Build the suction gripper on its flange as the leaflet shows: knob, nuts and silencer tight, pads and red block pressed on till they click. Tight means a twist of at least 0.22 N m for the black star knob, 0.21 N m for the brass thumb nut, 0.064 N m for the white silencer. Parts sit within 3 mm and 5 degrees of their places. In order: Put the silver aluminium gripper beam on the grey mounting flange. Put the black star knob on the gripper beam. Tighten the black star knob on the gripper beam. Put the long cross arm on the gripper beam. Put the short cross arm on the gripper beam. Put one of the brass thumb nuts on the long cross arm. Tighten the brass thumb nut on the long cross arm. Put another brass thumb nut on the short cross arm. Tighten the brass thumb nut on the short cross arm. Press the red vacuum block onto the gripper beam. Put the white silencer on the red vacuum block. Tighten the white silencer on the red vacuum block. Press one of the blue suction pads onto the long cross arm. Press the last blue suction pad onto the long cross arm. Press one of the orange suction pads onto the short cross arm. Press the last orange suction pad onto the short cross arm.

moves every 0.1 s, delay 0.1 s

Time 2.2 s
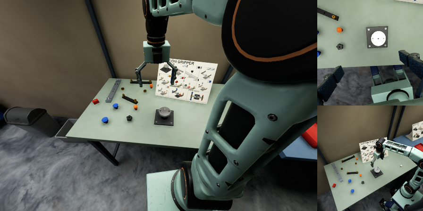C546 R498574358500600500599500511138e527500275 E493547

hold
R500498500
R500493500e500493500
R500486500e500485500
R500480500e500480500
R500476500e500480500
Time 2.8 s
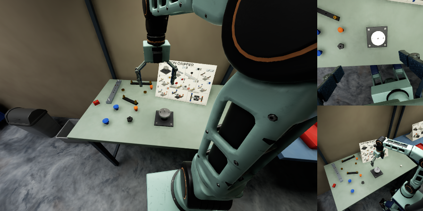C546 R498574358500600500599500511138e527501275 E493547

R500476500e500480500
R500479500e500480500
R500480500e500480500
R500480500e500480500
R500481500e500480500
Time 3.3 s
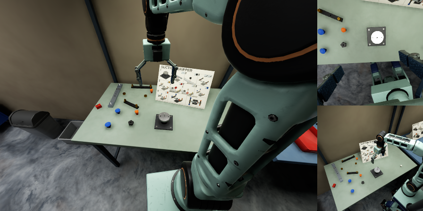C546 R498572358500600500599500511138e527501275 E493547

R500480500e500480500
R500480500e500480500
R500480500e500480500
R500480500e500480500
R500483500e500480500
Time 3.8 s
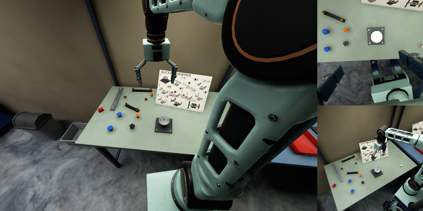C546 R498572358500600500599500511138e527502275 E493547

R500489500e500482501
hold
hold
R500500500
hold
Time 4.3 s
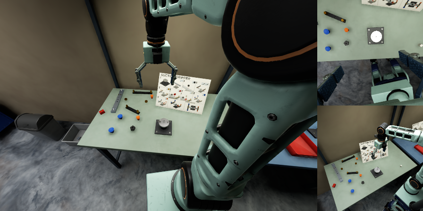C546 R498574358500600500599500511138e527500275 E493547

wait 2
B500502499
B501505498
B501508498
B502511497
B502515496
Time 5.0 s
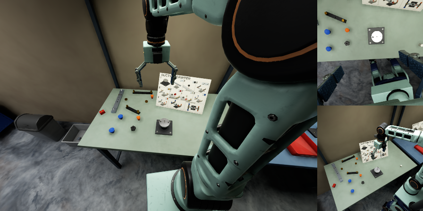C546 R498574358500600500599500511138e527500275 E493547

B503518494
B503520494
B503523493
B503525492
B504528491
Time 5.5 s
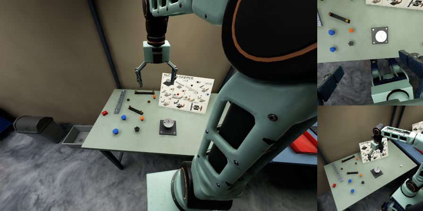C546 R498574358500600500599500511138e527500275 E493547

B505530491
B505531490
B505533490
B505535489
B506537489
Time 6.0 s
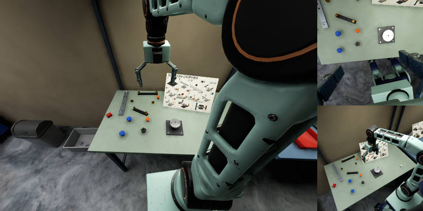C546 R498574358500600500599500511138e527500275 E493547

B506537489
B506538488
B506538488
B506538488
B505538488
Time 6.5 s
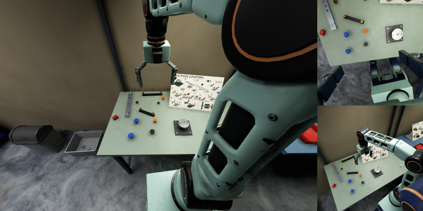C546 R498574358500600500599500511138e527500275 E493547

B505538488
B506538488
B506536489
B506536489
B505534490
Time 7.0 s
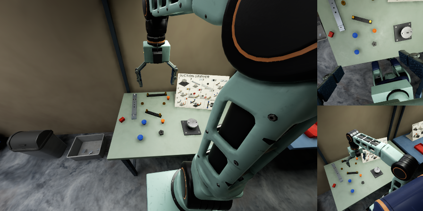C546 R498574358500600500599500511138e527500275 E493547

B505533490
B504531490
B504528491
B504526492
B504524493
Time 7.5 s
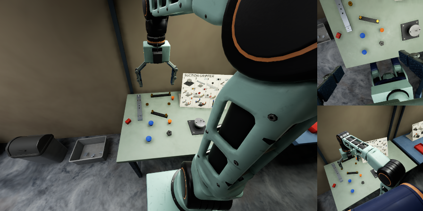C546 R498574358500600500599500511138e528500275 E493547

B503521493
B503518494
B502516495
B502512497
B501509498
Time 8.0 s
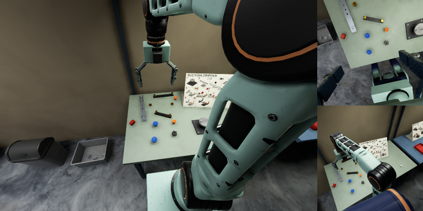C546 R498574358500600500599500511138e527500275 E493547

B501506498
hold
hold
hold
hold
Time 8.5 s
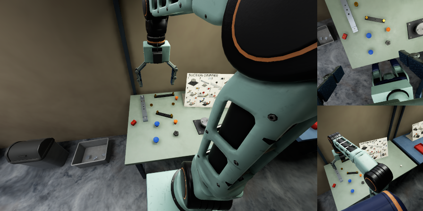C546 R498574358500600500599500511138e527500275 E493547

hold
E496502
E477510
E450521
E429529
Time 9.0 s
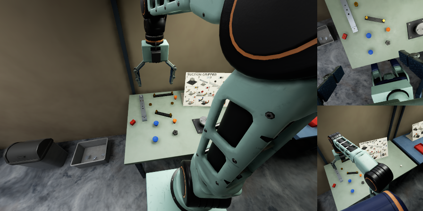C547 R496574358500600500599500512138e527500276 E493547

E427530
E447522
hold
hold
hold
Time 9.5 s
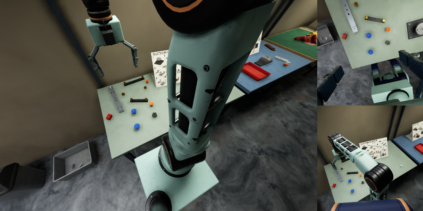C554 R455572352500600500590500544138e511498284 E474555

hold
hold
hold
R498505502
R495511504
R490520508500499500500
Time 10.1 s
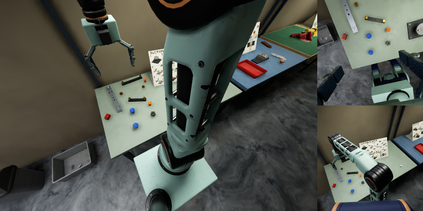C555 R453573352500600500589500545138e510498285 E473555

R485528513
R480536518500499500500
R476541521500499500460
R473542522500499501460
R473542522501499501460
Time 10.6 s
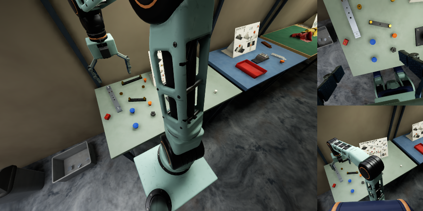C555 R443591361501600500588500547134e504501298 E473555

R473541523501499501460
R473541523501498501460
R473543523501498501460
R473543523501499501472
R473542523501499501500
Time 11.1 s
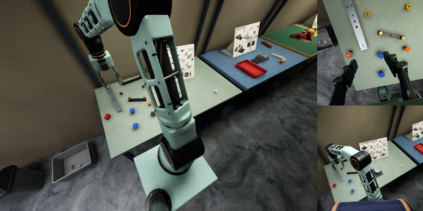C555 R428615373500600500587500549065e491513318 E473555

R473542523
R473542524501499500500
R474542524501499500500
R474542523501499501500
R475541522501499501500
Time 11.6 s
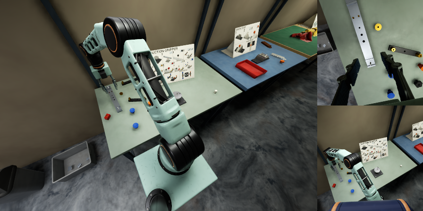C555 R413638386501600499586499551059e476533333 E473555

R478538520501499501500
R483532516501499501500
R489522510
R493512506
R497505503
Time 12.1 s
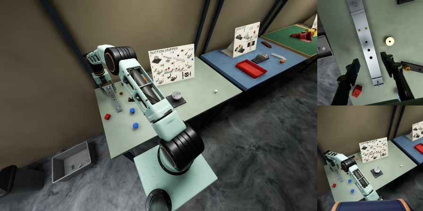C555 R404655394501600499585499552059e466555340 E473555

R499501502
hold
hold
R500503501
R499508501
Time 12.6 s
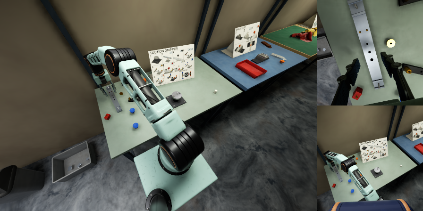C555 R403656395500600500585500552059e465557340 E473555

R498515502
R498520502
R499523502
R500523501
R500519501
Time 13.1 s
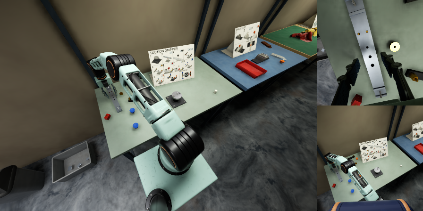C555 R402666396501600500585500552059e463563342 E473555

R500513500
R500508500
R500504500
hold
hold
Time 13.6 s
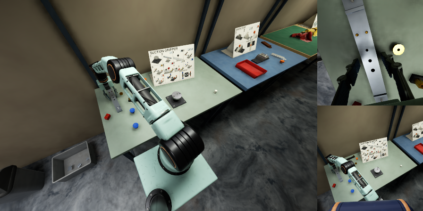C555 R402671396500600500585500552059e463567342 E473555

R500500500501500500460
R500500500501500500460
R500500500500500500460
R500500500500500500460
R500500500500500500490
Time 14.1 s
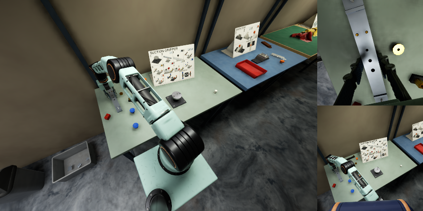C555 R402671396500600501585499552039e462567342 E473555

R500500500500500500490
R500500500500500500490
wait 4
R505496500500502500500
R511491500500504500500
R519480500500508500500e516474503
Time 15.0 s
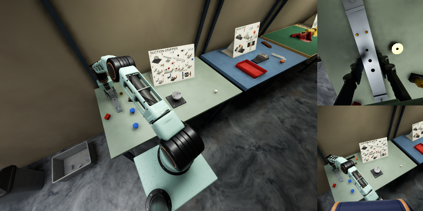C555 R403671396501600501586499551039e463565342 E473555

R527470499499511500500
R538461499499515500500
R546458498499517500500
R551458498500517500500
R554463497500518499500
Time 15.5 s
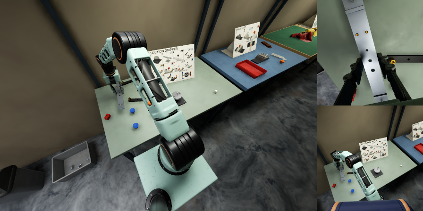C555 R423654395500600501596500527039e476544341 E473555

R554471497499518499500
R554479498499518499500
R553488498499518500500
R553494498499517500500
R553497498499517499500
